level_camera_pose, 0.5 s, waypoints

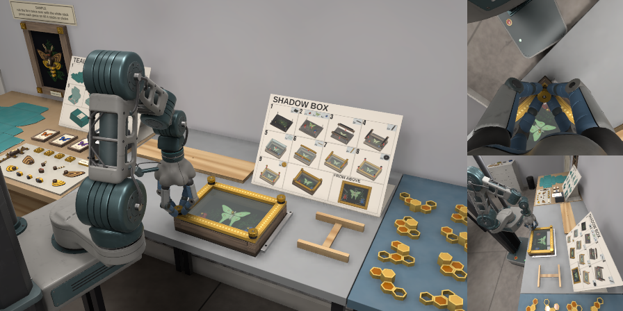R -186 771 1104, 0 100 -2, 48 2 88, 18, tips 0 -20 157, 18 0 157, 0 16 156, -18 0 157. Base. Camera 846, -2 48 88, 100 4 0
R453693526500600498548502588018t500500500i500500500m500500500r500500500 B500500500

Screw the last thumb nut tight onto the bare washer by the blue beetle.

R454689527498599487549512587003t500525486i463500474m500466476r537500474
